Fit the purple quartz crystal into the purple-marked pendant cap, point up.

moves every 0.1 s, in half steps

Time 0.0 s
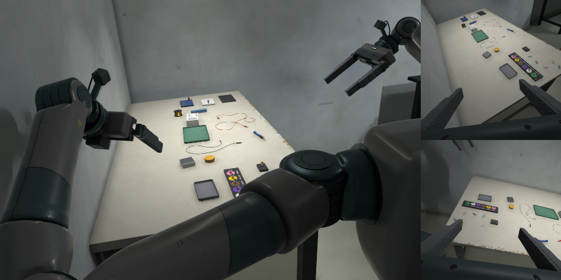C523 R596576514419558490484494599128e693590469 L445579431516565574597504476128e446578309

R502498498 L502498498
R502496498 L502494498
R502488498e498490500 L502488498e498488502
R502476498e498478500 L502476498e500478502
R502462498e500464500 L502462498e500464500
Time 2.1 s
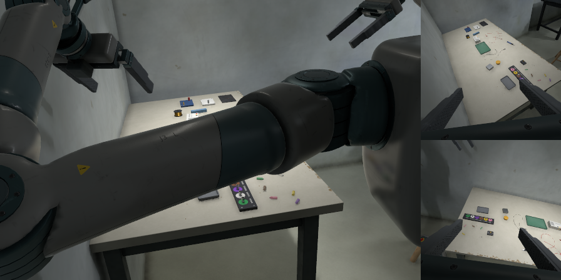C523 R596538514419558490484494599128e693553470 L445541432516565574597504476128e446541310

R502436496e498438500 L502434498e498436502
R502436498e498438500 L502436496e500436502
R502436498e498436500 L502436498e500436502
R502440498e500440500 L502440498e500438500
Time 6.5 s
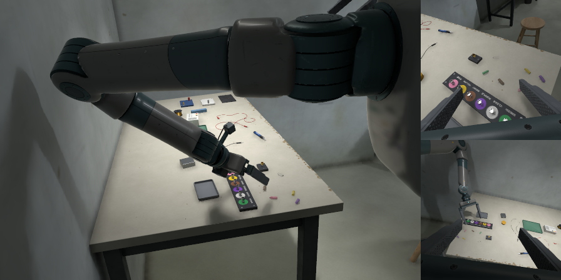C523 R596521514419558490484494599128e694535469 L518633478548568555576500435128e435527407

L518498491500498500460
L539500478500496500460e505520512
L568500461500494500460e509540516
L593502446500492500460e513560523
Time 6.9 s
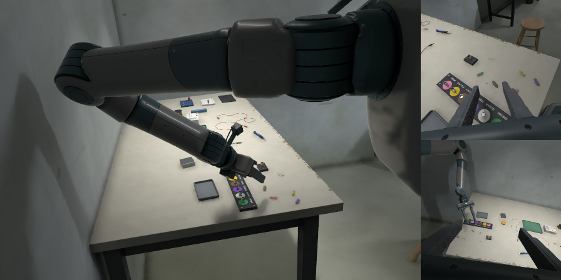C523 R596521514419558490484494599128e694535469 L522633476547568556577500436053e436529409

L607504435500490500463e521578531
L613508429500490500500e530598535
L613518433498488500500e540616540
L611530437498488500500
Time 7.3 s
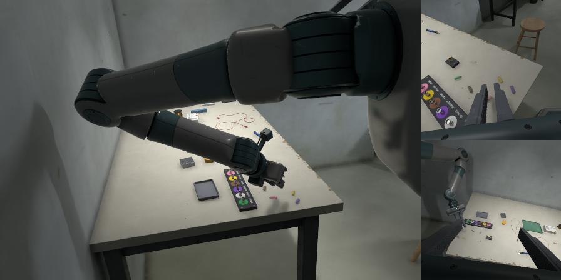C523 R596521514419558490484494599128e694535469 L539634466543569558580500440016e440543414

L596542454498488500500
L575550474500490500500
L549544490
hold
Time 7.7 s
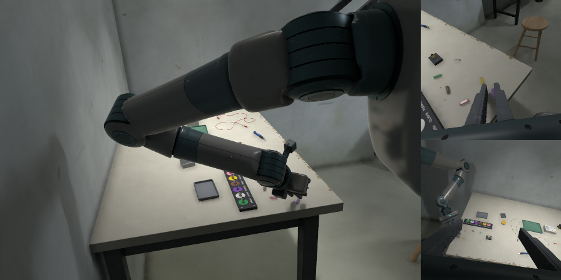C523 R596521514419558490484494599128e693535469 L553642461539569560584500445016e449559422

hold
hold
L502500498
hold
hold
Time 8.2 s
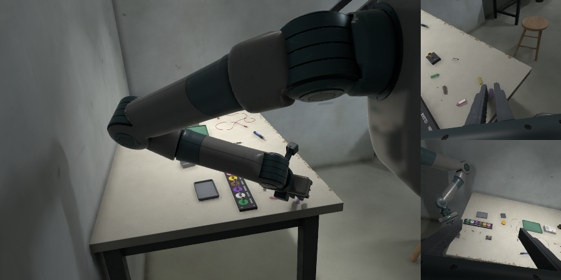C523 R596521514419558490484494599128e693535469 L553643461539569560584500445016e450561423

hold
hold
L502496496
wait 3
L500500498
L500504500500498500500
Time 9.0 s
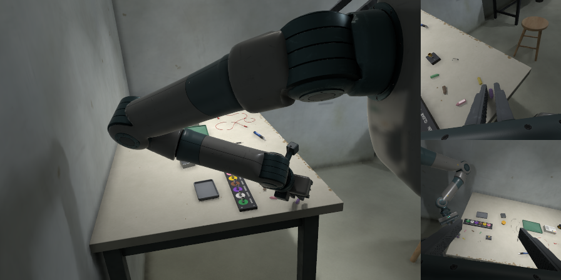C523 R596521514419558490484494599128e693535469 L554643461539569560584500445016e450561423

L500508500500496500500
L500512500
L500514498
L500512498
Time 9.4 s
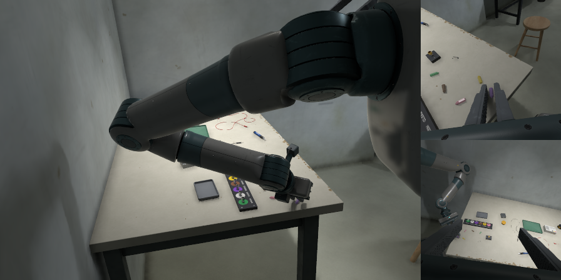C523 R596521514419558490484494599128e693535469 L553645461538569561585500447016e451562423

L502510498
L502508498
L502506498
L500506498
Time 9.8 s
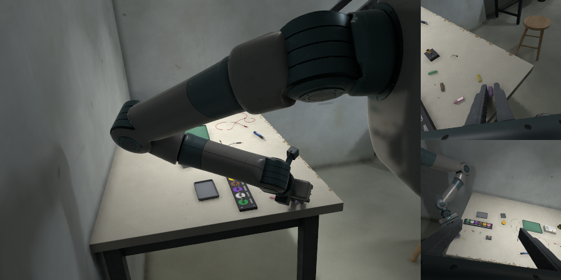C523 R596521514419558490484494599128e693535469 L554647461538569561585500447016e451563423

hold
L500498498
hold
hold
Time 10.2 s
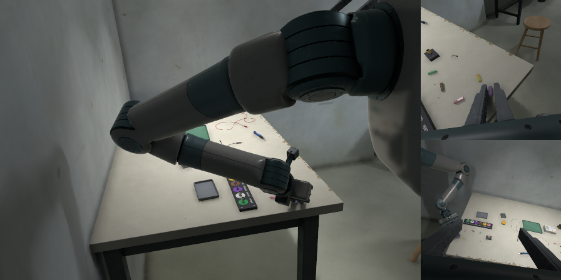C523 R596521514419558490484494599128e693535469 L554647461539569561585500447016e451564423

hold
hold
hold
L502498500500500500497
hold
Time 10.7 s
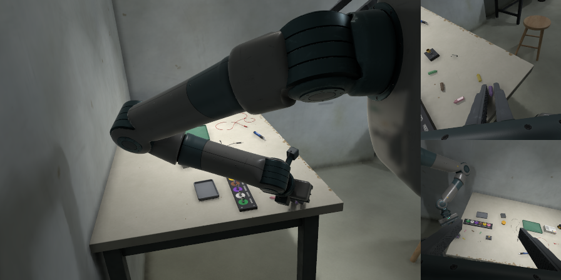C523 R596521514419558490484494599128e693535469 L553647461538569561585500447015e451563423

L502498500500500500497
L500498498
L500498498500500500497
hold
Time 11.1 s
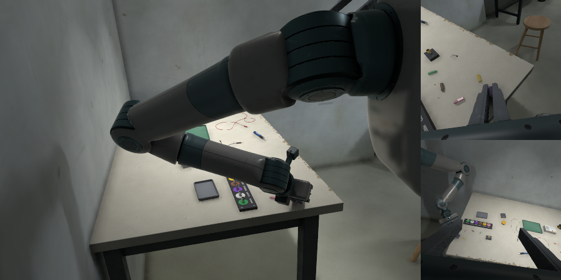C523 R596521514419558490484494599128e693535469 L553647461539569561585500447008e451563423

hold
hold
L498484500498496496497
L496472500494490492500
L494464502487484481500
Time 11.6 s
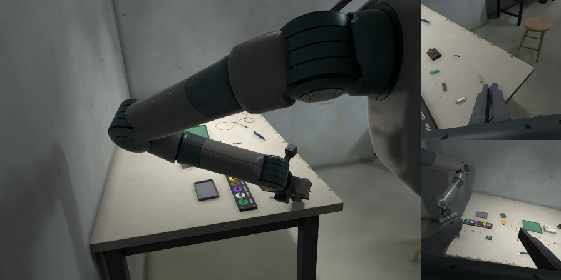C523 R596521514419558490484494599128e693535469 L553644461539569561586496449008e451562422

L492464502481478473500
L488468503477474469500
L484468505476472467500
L482470505476472467500
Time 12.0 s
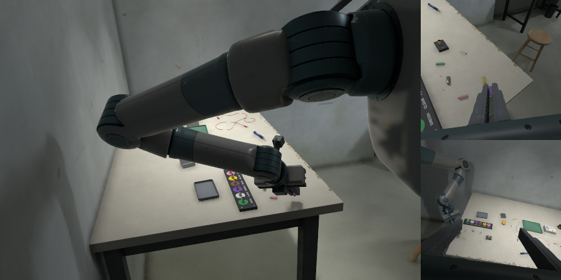C523 R596521514419558490484494599128e693535469 L551640462542570558590476463008e446558418

L480472507474470465500
L478476509474470467500
L473478511474470467500
L471478511472470467500
